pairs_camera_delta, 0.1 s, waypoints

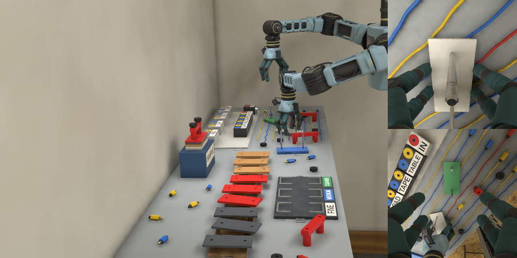R 364 -237 2469, 7 97 24, 91 -16 37, 73, tips 19 -44 131, 19 44 132, -19 44 132, -19 -44 132. L 406 4 2317, 6 97 24, 80 -19 57, 51, tips 19 33 131, 19 -34 131, -19 -34 131, -19 33 131. Base. Camera 596, -6 -97 -24

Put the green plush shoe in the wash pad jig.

R: position x=+5 y=+72 z=+17 rotation rx=-0.1 ry=+0.1 rz=+0.4 grip=-10 thumb thumb_x=+0 thumb_y=+7 thumb_z=+0 index index_x=+0 index_y=-10 index_z=+0 middle middle_x=+0 middle_y=-10 middle_z=+0 ring ring_x=+0 ring_y=+10 ring_z=+0 | L: position x=-7 y=-24 z=-36 rotation rx=-0.3 ry=-0.6 rz=+0.1 grip=-14 thumb thumb_x=+0 thumb_y=-13 thumb_z=-3 index index_x=+0 index_y=+21 index_z=-5 middle middle_x=+0 middle_y=+21 middle_z=-5 ring ring_x=+0 ring_y=-21 ring_z=-5 | base forward=+1 left=+0 turn_left=+0.0
